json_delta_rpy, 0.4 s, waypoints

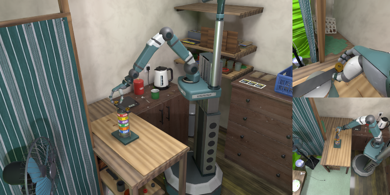R 652 120 281, 17 42 -89, 92 -38 0, 43, tips 15 18 124, 24 75 126, 6 76 125. Base. Camera 659 1692 1116, -13 -88 -46, -98 17 -5

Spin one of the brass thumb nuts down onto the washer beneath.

{"arm": {"position": {"x": 0.1, "y": 0.2, "z": 27.0}, "grip": 0.44, "thumb": {"thumb_x": 0.0, "thumb_y": 1.0, "thumb_z": 0.0}, "index": {"index_x": -0.1, "index_y": -0.3, "index_z": 0.0}, "middle": {"middle_x": 0.0, "middle_y": -0.1, "middle_z": 0.0}}}
